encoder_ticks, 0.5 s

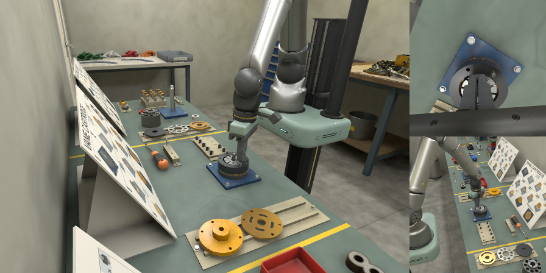R joints -37 30 -6 119 5 32 82, 415 237 70, 0 0 -100, 81 59 0, 2. Torso joints 516. Base. Camera 816 794 447, -40 -81 -42, -90 44 2
1626,2384,1982,3397,2110,2411,2977,2,516,0,0,2048

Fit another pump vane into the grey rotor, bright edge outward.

1627,2391,1983,3398,2111,2405,2976,13,516,0,0,2048
